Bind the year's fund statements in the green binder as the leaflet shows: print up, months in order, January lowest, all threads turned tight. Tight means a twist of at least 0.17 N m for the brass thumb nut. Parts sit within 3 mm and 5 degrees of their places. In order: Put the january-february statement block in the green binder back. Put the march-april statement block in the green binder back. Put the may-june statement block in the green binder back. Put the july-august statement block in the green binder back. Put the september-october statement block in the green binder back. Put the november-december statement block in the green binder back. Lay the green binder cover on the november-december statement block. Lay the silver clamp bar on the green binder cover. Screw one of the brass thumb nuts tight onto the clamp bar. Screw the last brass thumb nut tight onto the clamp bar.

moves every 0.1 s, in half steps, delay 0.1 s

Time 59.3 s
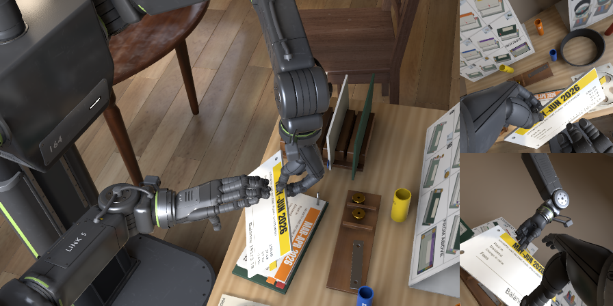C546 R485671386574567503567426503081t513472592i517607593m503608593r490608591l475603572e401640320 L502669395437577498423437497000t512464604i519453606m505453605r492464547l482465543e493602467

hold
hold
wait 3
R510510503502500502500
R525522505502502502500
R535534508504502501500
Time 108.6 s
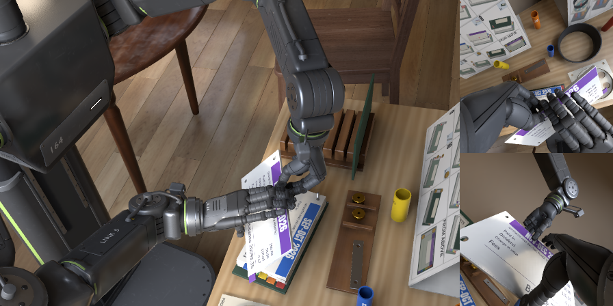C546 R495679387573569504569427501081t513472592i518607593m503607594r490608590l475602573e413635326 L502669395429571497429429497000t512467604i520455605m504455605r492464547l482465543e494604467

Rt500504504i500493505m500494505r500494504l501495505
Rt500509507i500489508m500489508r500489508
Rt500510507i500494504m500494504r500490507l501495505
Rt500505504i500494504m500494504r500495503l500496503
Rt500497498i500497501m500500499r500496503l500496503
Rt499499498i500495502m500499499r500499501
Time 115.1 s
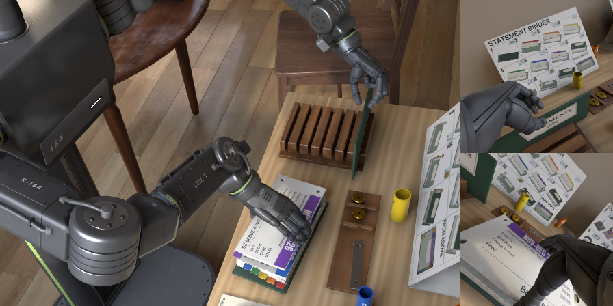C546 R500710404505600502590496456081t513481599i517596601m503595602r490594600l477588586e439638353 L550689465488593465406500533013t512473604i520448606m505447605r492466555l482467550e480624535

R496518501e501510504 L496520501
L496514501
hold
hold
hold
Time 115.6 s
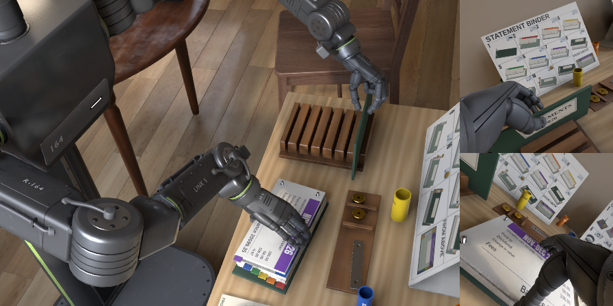C546 R499713404505600502590496457081t513481599i517596601m503595602r490594601l477588586e439640353 L550693466488593465406500533013t512473604i520448606m505447605r492466555l482467550e481625535

R498500498502500498500 Lt500498500i500504500m500503500
R500500498504500498500 Lt500496500i500506500m500505500
R500502498 Li500506500m500505500
R500504498504500498500 Lt500496500i499507499m500505500
R498506500 Lt500496500m500505500
R498508500 Lt500501500i500501500m500505500
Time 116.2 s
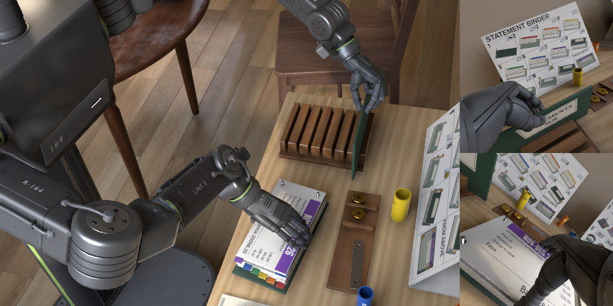C546 R500713404507600504590496457081t513481599i517596601m503595602r490594600l477588586e439640353 L550693465488593465406500533003t512470605i520455606m505454605r492466555l482467550e481625534

R498510498 Lt501493497i499504498m500502498
R498510498 Lt503479491i497510496m499507495r500500498l500500498
Lt504468483i496515492m499512491
Lt505468482i496517491m499514491r500500497l501500498
L496498499l501499498
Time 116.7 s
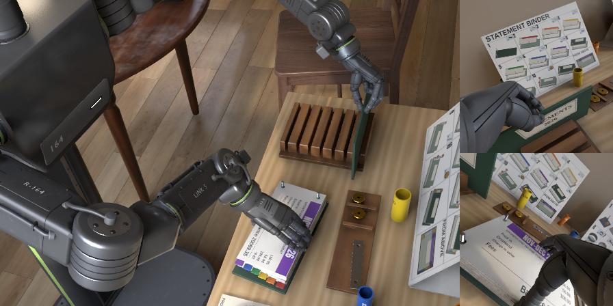C546 R500715404507600505590496456081t513481599i517596601m503595602r490594601l477588586e439642353 L550693466488593465406500533000t512468604i519456605m504456604r492466554l482467548e481625534

Lr499500498
Lr499500498l500500498
Lt505470483r500500498l500500498
hold
Lr500499498l500500498
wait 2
Rt500502501i500495502r500497501 Lr500499498l500499499
Rt501500500i500499500m500500501r500500501
Rt500499499i500501499m500501499r500501499l500501499
Rt498498499i500501499m500502498r500501499l500502499
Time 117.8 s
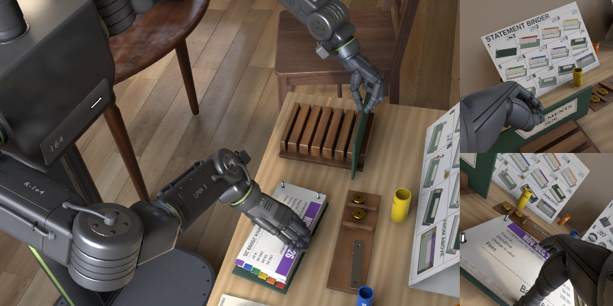C546 R500716404507600505590496457081t514480598i517597600m503596603r490595601l477588586e439642353 L550693465488593465406500533000t512467604i519456605m505456604r492464547l482466543e481625535

Rt499498499i500502499m500503498r500502498l500503498
Rt499497498i500503498m500503498r500503498l500503498
Rt497493495i500509494m500508495r500509493l499511491
Rt500493494i500509493m500509493r500507495
Rt501496496i500506495r500507494
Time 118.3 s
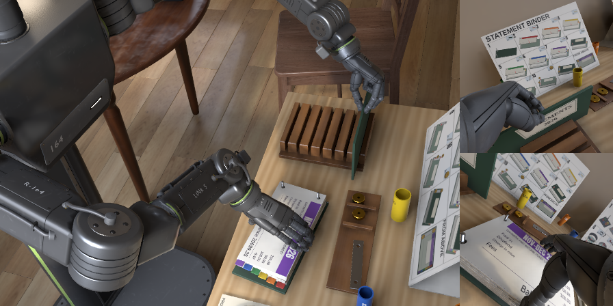C546 R500715404507600505590496456081t511473594i518604596m503603598r490602595l476597579e439642353 L550693465488593465406500533000t512467604i519456605m505456604r492464547l482466543e481625535

Ri500502498r500505496l499505495
hold
Rr500501499
Ri500499500
hold
L498488498
L498472498
R496490501 L498448498
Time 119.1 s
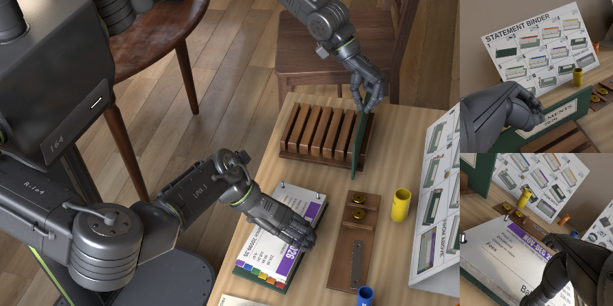C546 R500716404507600505590496456081t513471592i518606592m503608593r489608590l475603572e439642353 L550693465488593465406500533000t512467604i519456605m505456604r492464547l482466543e481625535

R496472501 L496426499
R496448501 L496408499
R498424498e500456488 L496400499
R498416498e500450488 L496404499
R498422498e501452492 L498420498t504470483m499513493l500499500
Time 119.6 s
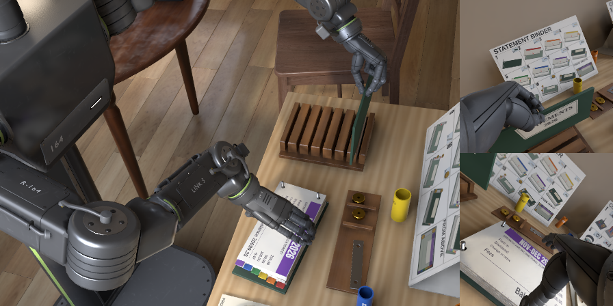C546 R500709404507600505590496456081t513471592i518606592m503608593r489608590l475603572e438638352 L550679465488593465406500533000t512467604i519456605m505456604r492464547l482466543e478623537

R498442500e501462496 L496442501
Re502478500
hold
L498494498i496516492m498515491
hold
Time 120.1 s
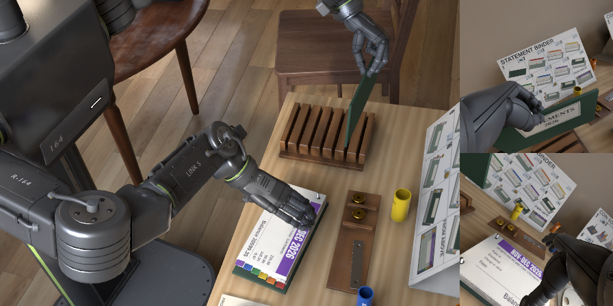C546 R500698404507600505590496456081t513471592i518606592m503608593r489608590l475603572e438631350 L550668466488593465406500533000t512467603i519456605m506455605r492464547l482465543e477621538

hold
R497490492492490497500t500503502i500498501m500497502r500498502l501497503 L496490499i495514493
R496480482483478492500t500508506i500493506m500492506r500492506l502493507 L496480501
R494470472470462488500t500512508i500490508m500488509r500488508l501489510 L496466501
R491464465462450485500i500489508m500488508r500488508l500489509 L496456499
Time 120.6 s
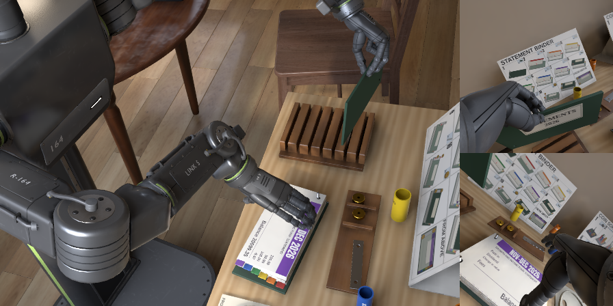C546 R500697403508600501592493461081t513474594i518604594m503604596r489605593l476599577e438630349 L550667465488593465406500533000t512467603i521457605m506455605r492464547l482465543e477621538

R491460463458444483500i500487507m500487506r500489506l500490507e478448471 L493446495
R491458461453442482500t500504502i500486505m500487503r500489504l501489506e476442473 L491442489500498502500
R491460461451444482500t500504503i500487503m500488502r500488502l501491505 L483444478501498506500
R489462463449444482500t500506503i500492501m500489500r500489500l500492504 L475452465501496510500e512474482
R487464463447448483500t500507503i500491500m500488500r500489500l500491503 L468464454504496514500
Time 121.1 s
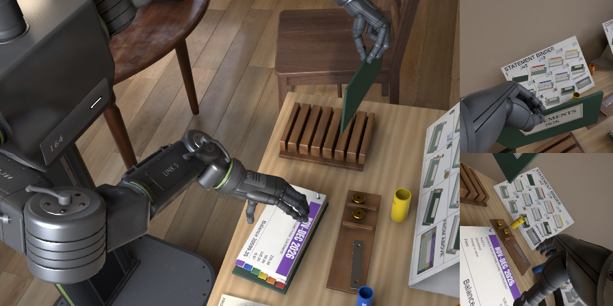C546 R499689395524594478597476502081t513486601i518583605m503584605r490585602l477581589e434620344 L549657464487593465406499533000t512467603i521457605m506455605r492464547l482465543e477619538

R485466466445448481500t500510502i500488500m500488500r500488500l500489502 L463476446504494516500t506470483m498516490
R486470468443452479500t500510501i500488500m500488500r500488500l500488500 L461486445504494516500
R484472472441454479500t500511500i500488500m500488500r500488500l500490499e477482481 L460492443502494516500
R485474476439456480500t500511500i500489500m500493500r500489500l500497500e474500473 L460496443502494516500
R483476478439458480500t500512500i500495500m500495500r500495500l500497500e469522466 L460496443502494518500
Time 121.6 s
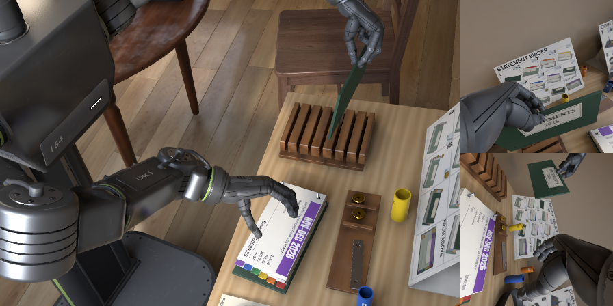C546 R498682388548576457584473546053t513500605i517566605m503565605r490566602l477564592e428612339 L543653454479592466405489529000t512467603i521457605m505455605r492464547l482465543e480614533

R483480478439460478500t500512500i500496500m500497500r500496500e464538458 L458496443504496518500
R481482480436462476500t500512500e465540460 L458496443504496518500
R482484482434464476500t500502500i500497500m500498500r500499500e463542460 L458498443504494516500
R480486486434466476500t500505499i500495499m500497499e463548466 L460498443502494516500
R480488488434468474500t500504500i501500500m500499500e464546468 L460498443502494516500t507470483i495515492
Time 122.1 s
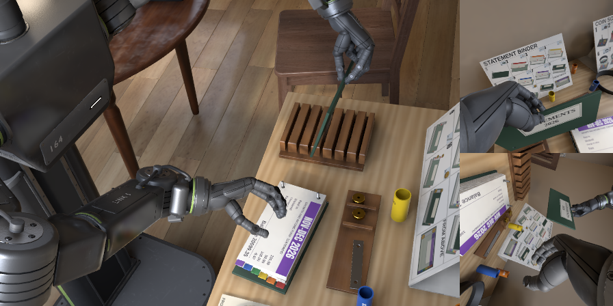C546 R496677383572544447563489577030t513516605i517559605m503559605r490559602l477561592e422617332 L535652442469589467406477525000t512467603i521457605m505455605r492464547l482465543e484609526

R479490491434470474500t500505499i500499500e462552471 L460496443502494518500
R479494491432472475500t500501500i500502500e464546472 L460496443504494518500
R477496493432472473500m500501500e460548475 L461496445504494518500i496517491e514490468
R477498495432474473500e459548477 L461498445504494516500e518484451
R478498499432474473500e459548479 L461498445502494516500e516478450
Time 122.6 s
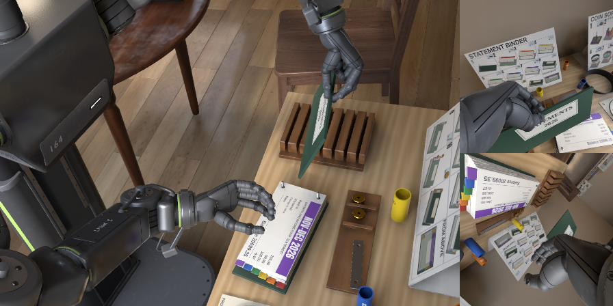C546 R493674382588505452546519587025t513520604i518558605m503558605r490559602l477561592e414627326 L527652431460586468409465520000t513467603i519456605m504455605r492464547l482465543e488605518

R476500501430476473500e461544483 L458498443504494518500e515480448
R476500503430478471500e462540485 L458496443502494518500e515484446
R476502505430478471500e468534490 L460496443502494518500
R476504505430480471500e468530490 L461498445502494516500
R477506509430480471500e475524493 L461498445504494516500
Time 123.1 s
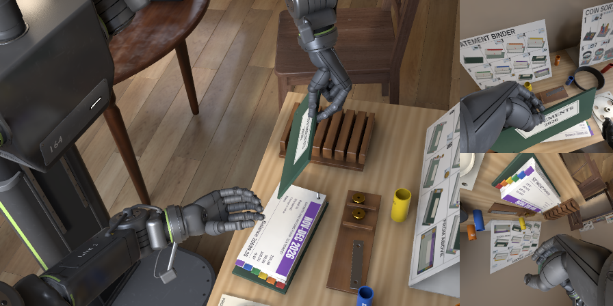C546 R488673382592469475539552576026t513520604i518558605m503559605r490559602l477561592e406636322 L519652419451581468413454515000t513467603i521456605m505455605r492464547l482465543e491602508

R475506509431482469500e471526492 L461498445504494516500
R475504511431482469500e475520493 L461498445502494518500
R475506511431482469500e471520492 L461498445502494518500
R476506513431484469500e479514495 L461498445502494518500
R476506513431484467500e475514493 L461498445502494516500
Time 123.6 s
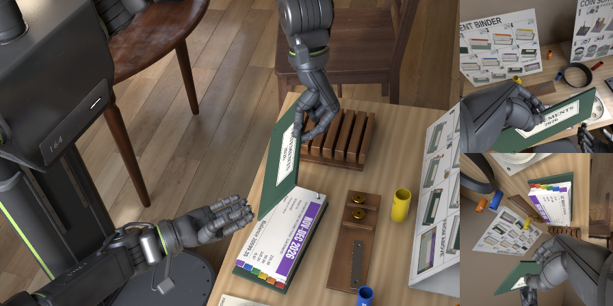C546 R484673385583445509544575550026t513520604i518558605m503559605r490559602l477561592e400640320 L511652407443576467418443510000t513467604i521456605m505455605r492464547l482465543e493600497

R474506516431484467500e477512495 L461498445502494516500
R474506517431484467500 L461498447502494516500
R476504517431484467500e481504494 L463498450502494516500
R476504517431484469500e481504496 L466498456502496514500
R478504517440486471500 L471498463502496512500
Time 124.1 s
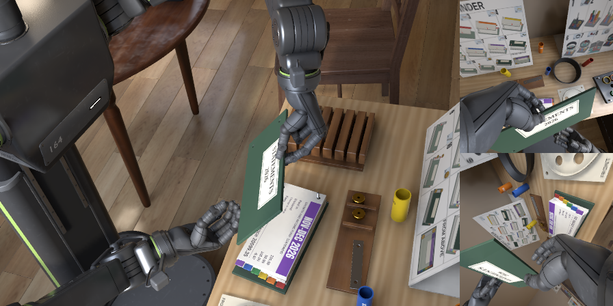C546 R478674389566441546559579517026t513520604i518558605m503559605r490559602l477561592e396642319 L503651396436569466425434506000t513467604i521456605m505455605r492464547l482465543e494599486

R482502514451490476500 L476498471501498510500t505470484m499515491
R487500510470494484500 L484498482501498506500
R493500507485496492500 L491498491
hold
hold
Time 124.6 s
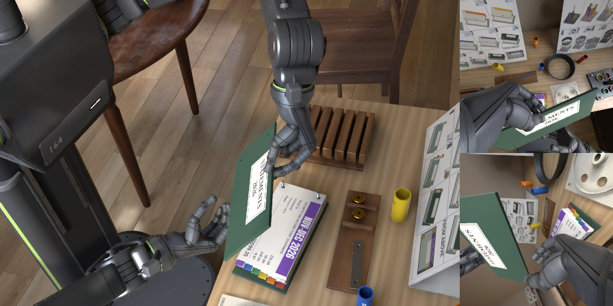C546 R475675392554450568570571497026t513520604i518558605m503559605r490559602l477561592e393642318 L499651390433566466429430504000t513468604i521457605m506455605r492464547l482465543e494600480

hold
hold
hold
L501498504
R501498504 L501500506
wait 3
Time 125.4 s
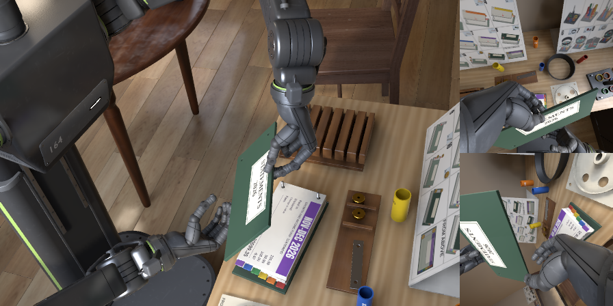C546 R475675393553450568570571497026t513520604i518558605m503559605r490559602l477561592e394642318 L499651390433566466429430504000t513468604i521457605m506455605r492464547l482465543e494600480

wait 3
Lt506469483i495516492
hold
hold
R504498499496504497500
R510496499489506491500
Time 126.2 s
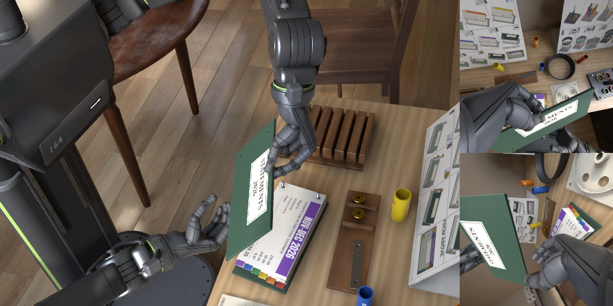C546 R475675393553450568570571497026t513520604i518558605m503559605r490559602l477561592e394642318 L499651390433566466429430504000t513467604i519456605m506455605r492464547l482465543e494600481

R522488497484508488500
R530480496484508488500
R532474496489506491500
R530470498
R520476499
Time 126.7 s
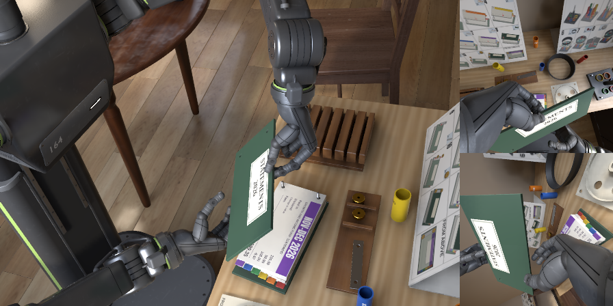C546 R479673392553452570574566488026t513520604i518558605m503559605r490559602l477561592e396642319 L499651390433566466429430504000t513467604i519456605m506455605r492464547l482465543e494600480

R510486501500502498500
hold
R498498502
hold
hold
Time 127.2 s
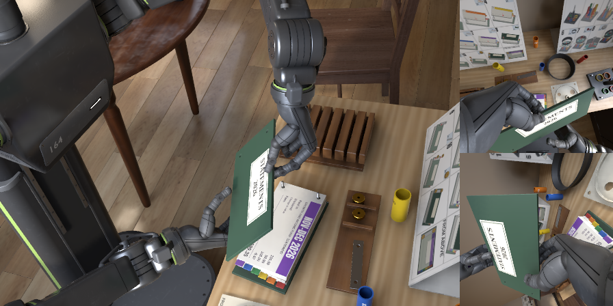C546 R482670392554452569575565487026t513520604i518558605m503559605r490559602l477561592e397640319 L499651390433566466429430504000t513467604i519456605m506455605r492464547l482465543e494600481

Rt500504500i500497500m500495500r500495500l500495500
hold
Rt500504500i500497500m500495500r500495500l500495500
Rt500504500i500497500m500495500r500495500l500495500
Ri500497500m500495500r500495500l500495500
Rt499503500i500496500m500495500r500495500l500495500
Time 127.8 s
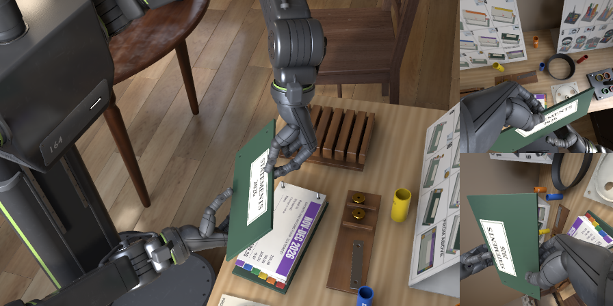C546 R482670392554452569575565487017t513524604i518555605m503553605r490553602l477555592e397641319 L499651390433566466429430504000t513467604i519456605m506455605r492464547l482465543e494600481

Rt499503500m500495500r500494500l500495500
Rt500504500i500496500m500495500r500494500l500495500
Rt500504500i500496500m500495500r500494500l500495500
Rt500504500i500496500m500496500l501496500
Ri500496500m500499499
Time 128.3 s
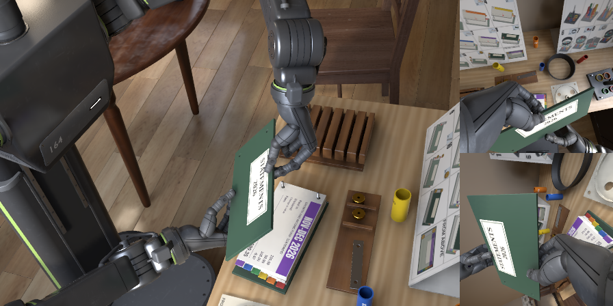C546 R482670392554452569575565487005t513529604i518549605m503545606r489544603l476546592e397641319 L499651390433566466429430504000t513467604i519456605m506455605r492464547l482465543e494600481

Rt500499500i500496500m500500499 Lt505470483
Ri500496500
Rt501508498i500498499m500497499r500498500l500497500
Rt502523491i499492496m500494497
Rt504533484i499486493m501491496
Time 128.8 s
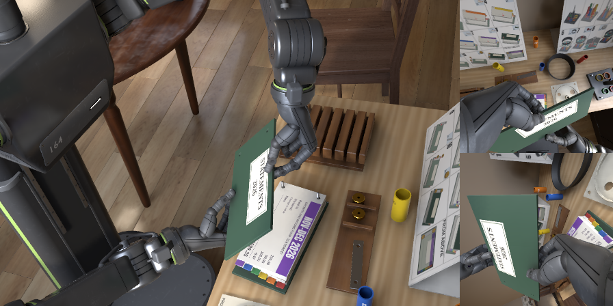C546 R482670392554452569575565487003t513529605i518545605m503544605r490542603l477543592e397641319 L499651390433566466429430504000t512467604i519456605m506455605r492464547l482465543e494600481

Rt505533481i499483491m501490494
Rt505531482i500482491m501488494r500498499
hold
Rt504530483
Rr501495497
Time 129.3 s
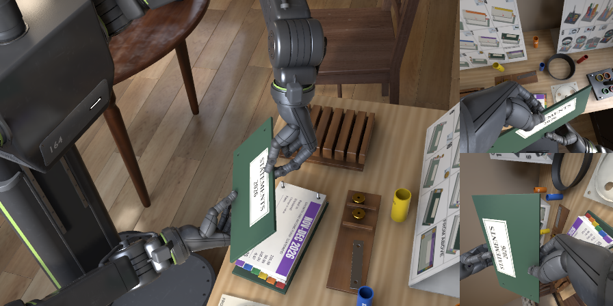C546 R482670392554452569575565487000t513534604i518545605m503544606r489540602l477541592e397641319 L499651390433566466429430504000t513468604i519456605m506456604r492464547l482465543e494600481

hold
Lt503476489i498513494m498511493
Lt501491497i500504498m499504498
Lt499500500i499499500m500499500
Lt499501499i498499500m499498500
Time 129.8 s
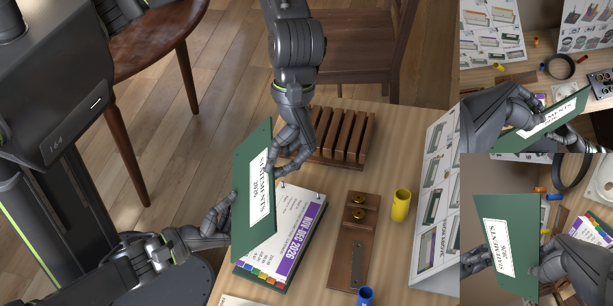C546 R482670392554452569575565487000t513533604i518545605m503544605r489539602l477541592e397641319 L499651390433566466429430504000t514469604i521456605m507456604r492464547l482465543e494600481

Lt499501499i499499500m500498500
Lt500502500i500498500m500498500
Lt500505500i500493500m500494500r500501501l500501501
Rt502530483m502488493r501497499 Lt500510500i500487499m500489500r500501504
Lt500514501i500483499m499485501r500501503l501502504
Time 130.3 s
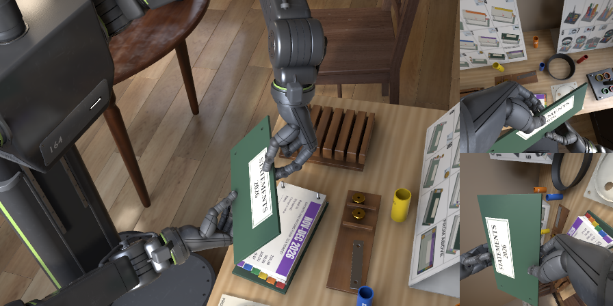C546 R482670392554452569575565487000t514534604i518546605m503544605r489539601l477541592e397641319 L499651390433566466429429504008t513472604i519451606m506452605r492464547l481465543e494600481

Li500488500m499488501r500501506l500501503
Lt500506500i500495500r500501504l501502503
Lr500501504l500500504
Lr500500502
hold
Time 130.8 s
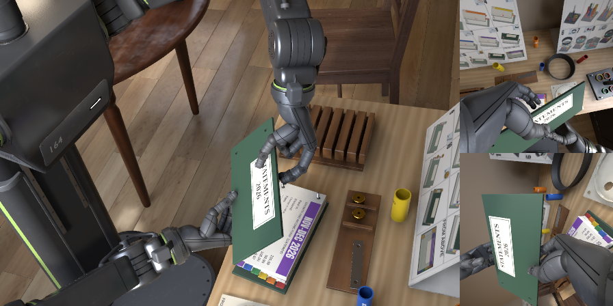C546 R482670392554452569575565487000t514534604i518546605m501543605r490536600l477541592e397641319 L499651390433566466429429504037t513485604i519436605m505436606r492466554l482468548e494600481

L501496504
Rt501530483i498481490m503488493 L513482510
L531468520500502498500
R498500502500502502500 L544468531497512494500
R499502504499502506500 L549478538493524489500
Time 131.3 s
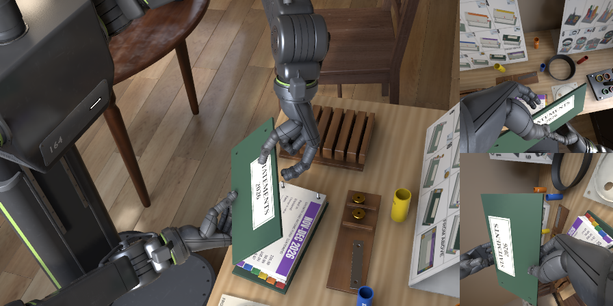C546 R482670392554452569575565487000t514534604i518546605m504544605r490536600l477541592e397641319 L501649391433566466429430504037t513485604i519436605m505436606r492466556l482467550e494600481

R499504506499506510500 L544496541490536485500
R499504508500508514500 L535510538488540483500
R499506510502510516500 L527518535488542481500e507522525
R497508510502510518500 L522520531488542481500e505520526
R498508512501510520500 L520520532488544481500
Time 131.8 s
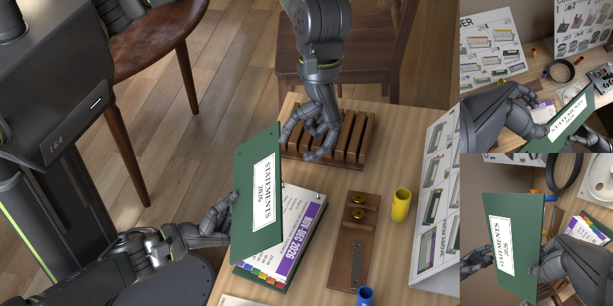C546 R482672393560456567570570484000t514534604i518546605m505544605r490536600l477541592e398639319 L510648399433570477426437525037t513485604i519436605m505436606r492466556l482467550e496603487

R498508512501510520500t500529484m499488493 L520520530488544481500
R499508510501512522500 L520518530486544482500
R499510510501512522500 L520518528486542482500
R499508510501512520500 L520516528486542482500
R498510512501510520500 L517518526488542481500
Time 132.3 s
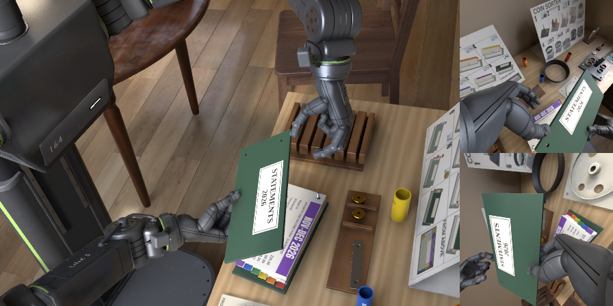C546 R483674394571465561557580480000t514533604i518546605m505544605r490536600l477541592e402636320 L515653405437577490431451553037t513485604i519436605m505436606r492466556l482467550e497608492

R497508510501510520500 L517516526488544481500
R499508510501512522500 L516518526488544481500
R499508510501512522500 L516516526488544481500e502522514
R499508510501512522500 L516518528488542481500e500518516
R499508510501512520500 L516516526488542481500
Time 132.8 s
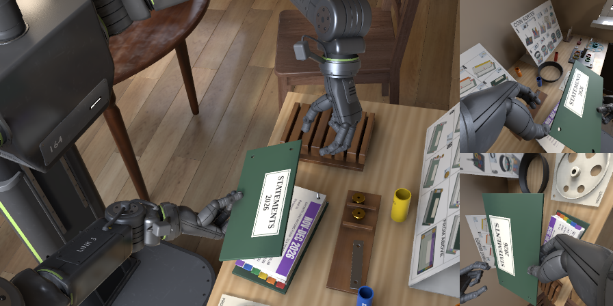C546 R483677396580476555543587477000t514533604i518546605m505544605r490536600l477541592e408632322 L519657411447585501445465576037t513485604i519436605m505436606r492466556l482467550e497613496

R497508510499510520500 L516516526488542481500
R499510510501512520500 L516516526488544481500
R499508510501512520500 L516516526488544481500
R500508512501512522500 L516516526488544483500
R499508510501512522500 L516518528488542483500
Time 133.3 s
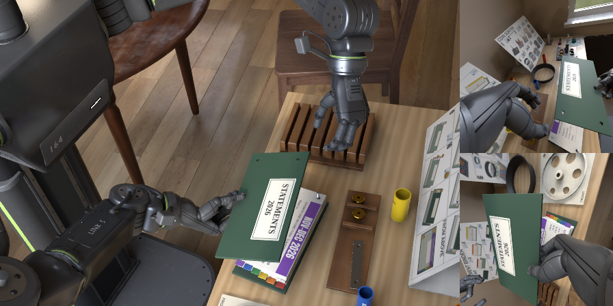C546 R483679398587488548527593474000t514533604i518546605m505544605r490536600l477541592e414628326 L523661416460591507468478592037t513485604i519436605m505436606r492466556l482467550e497618500

R499508510501510522500 L516518528488542481500
R499510510501510520500 L516518528488542481500
R499510510501512520500 L516516528488544481500
R500512512501512520500 L516518530488544481500e501516504
R502512512501512520500t499529484m499488492 L518518530488544481500e500514502
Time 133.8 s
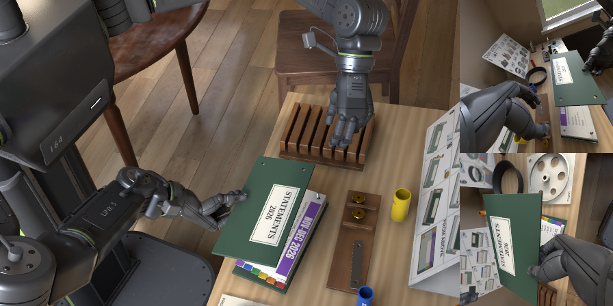C546 R484682400591501541511596473000t514533604i518546605m505543605r490536600l477541592e420624330 L527665422474596509495489599037t513485604i519436605m505436606r492466556l482467550e497622502

R502516512501512520500e532478526 L518520532488544481500
R502520514501512522500e532484528 L518522532488544481500
R502528516501510520500e535494534 L518524532488544481500
R504540518500508518500 L519534534488542481500
R505550520500508514500 L520548534488542483500
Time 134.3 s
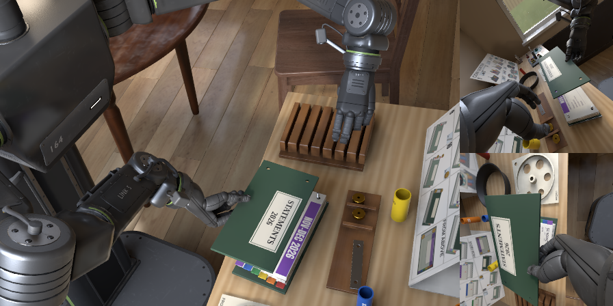C546 R485686402593515534494596474000t514533604i518546605m504543605r490536600l477541592e426621335 L532669428489599506525497597037t513485604i519436605m505436606r492466556l482467550e497625504

R506552517 L516578528490534485500
R504550516 L511602521493526489500
R504540512 L506606511
R501530508t498529484 L501592506
R499518504 L498560502
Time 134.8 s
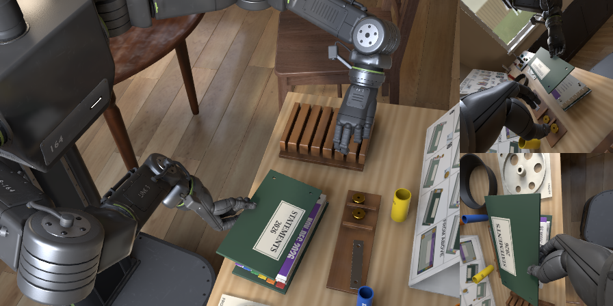C546 R486697405593521530487596474000t514533604i518546605m504543605r490536600l477541592e431627341 L536685433499600500546500589037t513485604i519436605m505436606r492466556l482467550e497634504

hold
hold
hold
R498498500 L496498499
hold
hold
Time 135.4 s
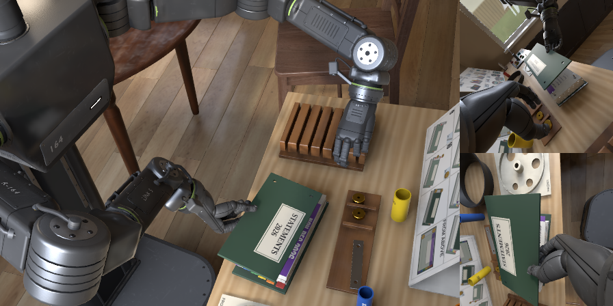C546 R486699406593521530487596474000t514533604i518546605m504543605r490536600l477541592e432629341 L536693434500600500547500588037t513485604i519436605m505436606r492466556l482467550e496637503

Rt497528484m500488493
R498498498 L496496497
R498498496
hold
hold
hold
